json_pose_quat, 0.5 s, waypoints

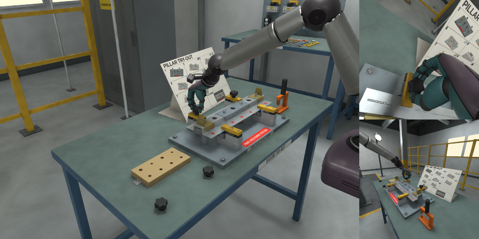R 660 135 113, 1 0 -100, 98 -21 1, 29, tips 15 24 124, 24 68 125, 6 68 125, -10 43 56, -22 42 51. Base. Camera -56 916 591, 65 -62 -45, -70 -71 -4
{"arm": {"position": [0.660, 0.135, 0.113], "rotation": [0.004, 0.777, 0.629, 0.003], "gripper": 0.029, "thumb": [0.015, 0.024, 0.124], "index": [0.024, 0.068, 0.125], "middle": [0.006, 0.068, 0.125], "ring": [-0.010, 0.043, 0.056], "little": [-0.022, 0.042, 0.051]}, "base": [0.000, 0.000, 0.000]}

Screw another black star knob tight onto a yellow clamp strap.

{"arm": {"position": [0.661, 0.135, 0.117], "rotation": [0.016, 0.923, 0.383, -0.003], "gripper": 0.014, "thumb": [0.018, 0.051, 0.115], "index": [0.022, 0.054, 0.122], "middle": [0.005, 0.055, 0.121]}}
